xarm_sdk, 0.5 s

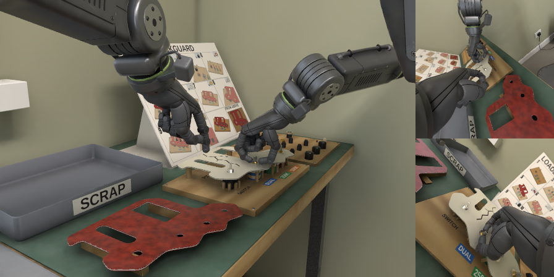R 440 -28 30, 4 3 -100, 88 47 5, 5, tips 15 26 90, 15 49 92, 6 38 55, -8 34 50, -18 34 45. L 384 178 104, -1 5 -100, -38 92 5, 0, tips 27 -66 80, 24 -92 102, 5 -33 54, -8 -32 50, -19 -32 46. Base. Camera -68 461 273, 78 -57 -26, -59 -81 1
right.set_servo_cartesian([440.0, -27.9, 30.2, 177.4, -0.3, 118.3])
right.set_gripper_position(55)
right.move_thumb(14.5, 25.6, 90.3)
right.move_index(15.0, 49.4, 92.3)
right.move_middle(5.6, 37.5, 54.7)
right.move_ring(-8.0, 34.2, 49.7)
right.move_little(-18.1, 34.4, 44.8)
left.set_servo_cartesian([384.5, 177.7, 103.6, 177.0, 0.6, -157.6])
left.set_gripper_position(0)
left.move_thumb(27.5, -65.7, 79.8)
left.move_index(24.1, -92.1, 102.3)
left.move_middle(4.6, -33.3, 54.1)
left.move_ring(-8.3, -31.9, 49.6)
left.move_little(-18.5, -32.0, 45.9)
base.move(0.0, 0.0, 0.0)

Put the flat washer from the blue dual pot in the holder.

right.set_servo_cartesian([441.9, -31.2, 53.1, 177.4, -0.3, 118.1])
right.set_gripper_position(14)
right.move_thumb(14.6, 27.7, 89.1)
right.move_index(15.3, 45.6, 90.6)
right.move_middle(5.6, 36.5, 56.8)
right.move_ring(-8.0, 34.7, 50.7)
right.move_little(-18.1, 33.4, 45.8)
left.set_servo_cartesian([384.2, 177.7, 103.7, 177.0, 0.6, -157.5])
left.set_gripper_position(3)
left.move_thumb(27.5, -65.8, 79.6)
left.move_index(24.2, -92.3, 102.3)
left.move_middle(4.6, -33.3, 54.0)
left.move_ring(-8.4, -32.0, 49.5)
left.move_little(-18.4, -31.6, 46.3)
